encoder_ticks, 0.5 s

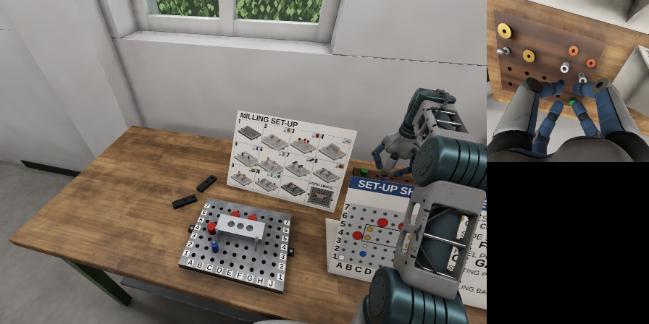R joints 30 -22 36 65 10 75 -77, 684 -173 1001, 6 -5 -100, 51 86 -2, 32, tips 0 -25 157, 25 0 158, 0 26 157, -25 0 157. Torso joints 575. Base. Head 14 43. Camera 21 183 1553, 71 18 -68, 25 -97 0
2384,1801,2456,2784,2165,2906,1169,32,0,-25,157,25,0,158,0,26,157,-25,0,157,575,0,0,2048,2210,2538

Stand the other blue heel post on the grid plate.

2373,1852,2570,2678,2115,2895,1167,32,0,-25,157,25,0,158,0,26,157,-25,0,157,575,0,0,2048,2209,2538
